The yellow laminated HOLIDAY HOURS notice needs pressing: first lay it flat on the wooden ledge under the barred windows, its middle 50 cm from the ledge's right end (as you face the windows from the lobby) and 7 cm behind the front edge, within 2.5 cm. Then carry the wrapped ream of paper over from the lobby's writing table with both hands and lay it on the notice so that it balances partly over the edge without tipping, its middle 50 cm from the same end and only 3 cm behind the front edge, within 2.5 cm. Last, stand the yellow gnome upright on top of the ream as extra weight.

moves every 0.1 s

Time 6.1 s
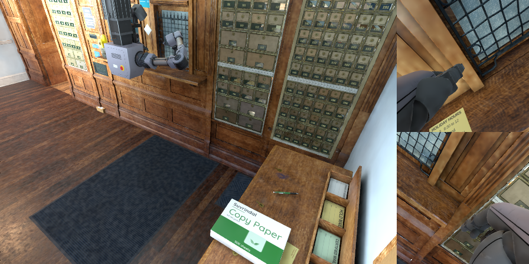C534 R457643741500600500556500583096t515488623i526605624m505606625r484606622l460602603e470620648 L334671908503599489447492416028t555396575i530360601m505346602r480356598l456381589e303672834

L478548521492498498500
L477548522493498498500
L477547521493497498500
L477548521493497498500
L479545521493497498500
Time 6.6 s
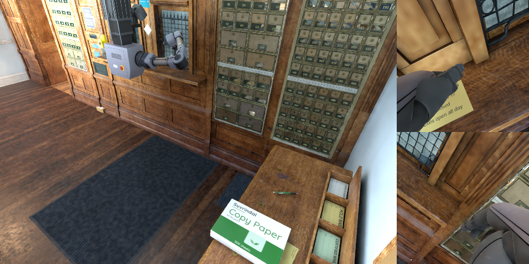C534 R457643741500600500556500583096t515488623i526605624m505606625r484606622l460602603e470620648 L322696919508596474450481416028t555396575i530360601m505346602r480356598l456381589e298671835

L483537518494498498500
L486529514496499499500
L490521510498499500500
L494514506499499500500
L498506503
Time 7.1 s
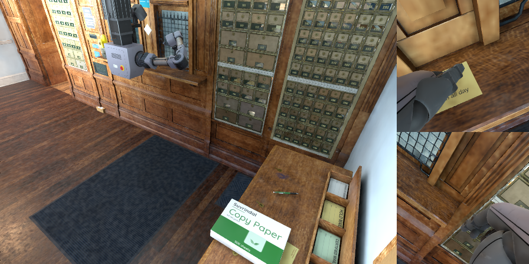C534 R457643741500600500556500583096t515488623i526605624m505606625r484606622l460602603e470620648 L316709924511594468451477416028t555396575i530360601m505346602r480356598l456380589e303661839

hold
hold
hold
L501502500
L502504500
L502506500
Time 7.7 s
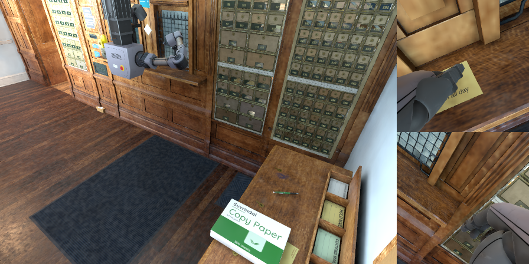C534 R457643741500600500556500583096t515488623i526605624m505606625r484606622l460602603e470620648 L317709924510594468451477416028t555396575i530360601m505346602r480356598l456380588e303660839

L502505501
L502505501
L503505501
L502505500
L501505500
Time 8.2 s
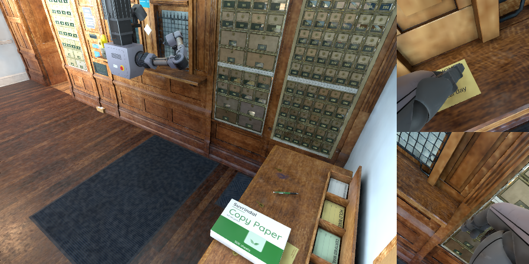C534 R457643741500600500556500583096t515488623i526605624m505606625r484606622l460602603e470620648 L318712924510594468451477416028t555396575i530360601m505346602r480356598l456380588e305660840

L500506500
L500506500
L500506500
L500507500
L500506500
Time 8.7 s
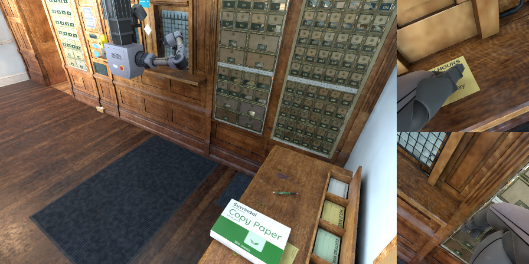C534 R457643741500600500556500583096t515488623i526605624m505606625r484606622l460602603e470620648 L318715925510595469451478416028t555396575i530360601m505346601r480355597l456380588e305659840

L500500499
Lm500501501
hold
L500500499
Lm500501502
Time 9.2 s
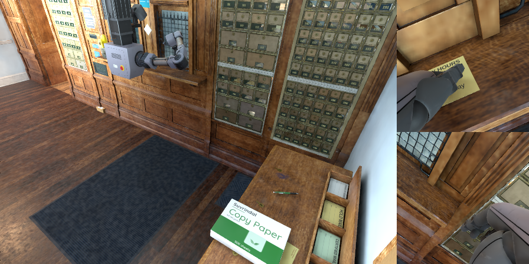C534 R457643741500600500556500583096t515488623i526605624m505606625r484606622l460602603e470620648 L318715925510595469451478416028t555396575i530360601m505346601r480355597l456380588e305659840

Lr500501501
hold
L501501498l500498497
L503502496
L508503493i500497496
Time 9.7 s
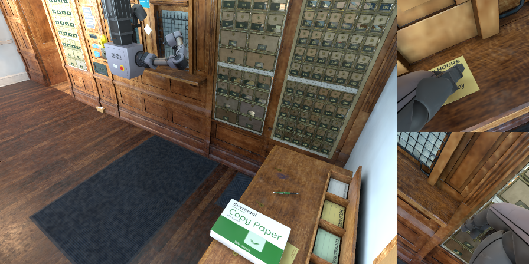C534 R457643741500600500556500583096t515488623i526605624m505606625r484606622l460602603e470620648 L318715925510595469451478415028t555396575i530360601m505346602r480355597l456380588e305661839

L513503489m500501501
L520502483
L526503478m500501500
L533503473m500500499
L538503470m500502501
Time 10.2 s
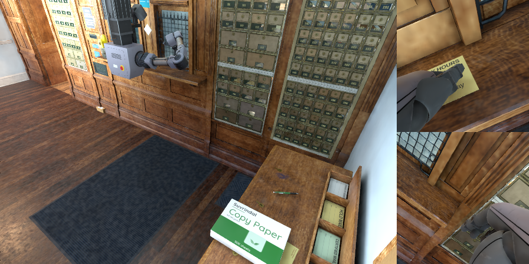C534 R457643741500600500556500583096t515488623i526605624m505606625r484606622l460602603e470620648 L327715917510595470452478415029t555396575i530360601m505345600r480355597l456380588e302677831

L539503469m500503502r500501502
L540503468498501500500
L540503468m500503503r500502503
L540503468r500501501
L540503468m500503504r500502502
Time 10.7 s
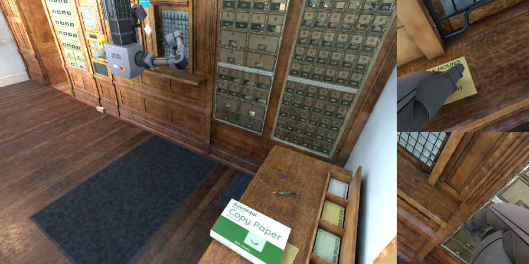C534 R457643741500600500556500583096t515488623i526605624m505606625r484606622l460602603e470620648 L349716901510595470452479415028t555396575i530360601m505347600r480354596l456380588e308690821

L540503467m500503504r500502503
L539504467m500503504r500502503
L540504467r500501501
L539504468
L540504468m500503504r500502501
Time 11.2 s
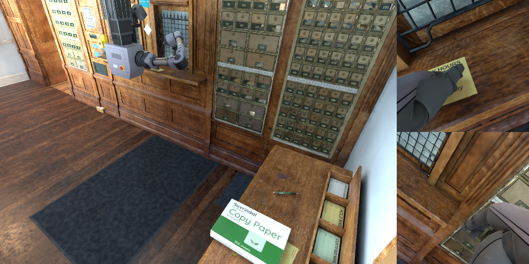C534 R457643741500600500556500583096t515488623i526605624m505606625r484606622l460602603e470620648 L369716885510595471452479415028t555396575i530360601m505347601r480355598l456380588e323698811

L540504468m500503504
L540504467r500501500
L540504466m500502503
L538504468r500500499
L534504472r500501499
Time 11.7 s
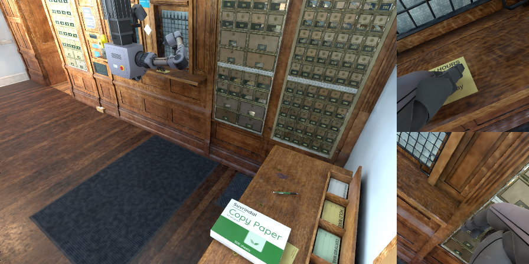C534 R457643741500600500556500583096t515488623i526605624m505606625r484606622l460602603e470620648 L387715871511595471452479415028t555396575i530360601m505347602r480356599l456380588e342700797

L528504477m500502502r500500498
L521504482r500499496
L515504486r500498495
L508503492r500497494
Lm500504504r500500497
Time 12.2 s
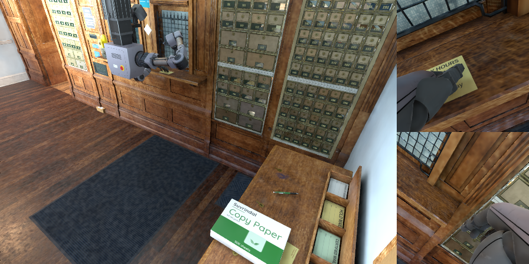C534 R457643741500600500556500583096t515488623i526605624m505606625r484606622l460602603e470620648 L399716862510595470452479415029t555396575i530360601m505345600r480353593l456379588e350699790

Lm500505505r500502502
Lm500505506r501504506
L500501499r500502504
L500496499r500500503
L500490498m500505506r500500502
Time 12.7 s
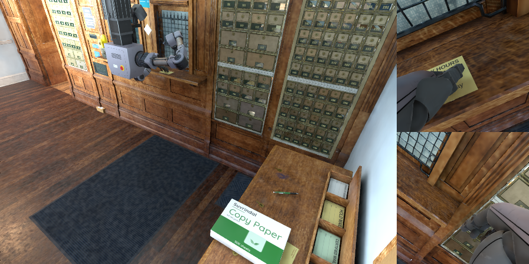C534 R457643741500600500556500583096t515488623i526605624m505606625r484606622l460602603e470620648 L399715862510595470451478415028t555396575i530360601m505346602r480355596l456379587e350698791

L500479499
L500470500m500500499
L501470501m500497497
L500478500m500497496r500500499
L500489500m500498498
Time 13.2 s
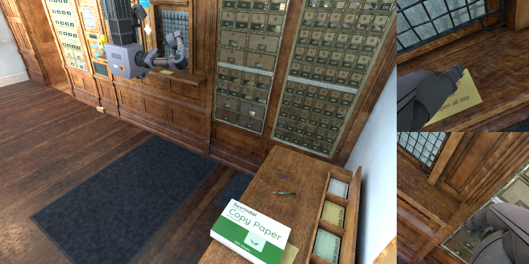C534 R457643741500600500556500583096t515488623i526605624m505606625r484606622l460602603e470620648 L399703862510594469451477416028t555396575i530360601m505347603r480357600l456379587e354694795

L500497500r500501500l500500499
Lr500501500
Lr500496495
Ll500500499 B500499499
B497494494
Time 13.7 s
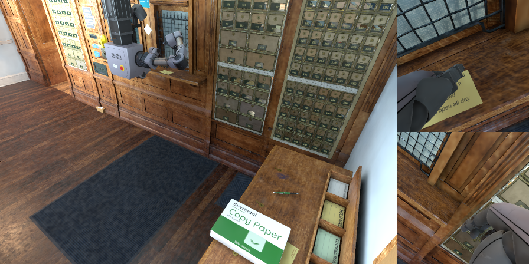C534 R457643741500600500556500583096t515488623i526605624m505606625r484606622l460602603e470620648 L399702862510594468451477416028t555396575i530359601m505346602r480359602l457382590e354694795

Ll499497497 B492485484
Ll499496495 B487474472
Ll499496495 B482464461
Lr500501500 B477456452
Lr500497496 B473449445
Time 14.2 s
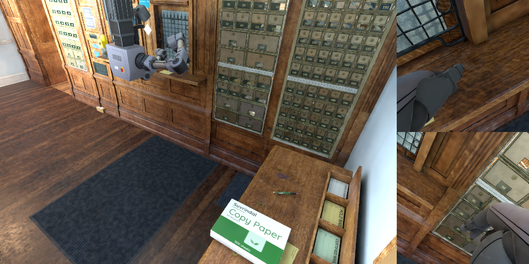C534 R467643714500600500565500576096t515488623i526605624m505606625r484606622l460602603e469620620 L423702840506594467442477422028t555396575i530359600m505346602r480359602l456380588e370693779

B471445441
B469442437
B468441434
B468442436
B469444438
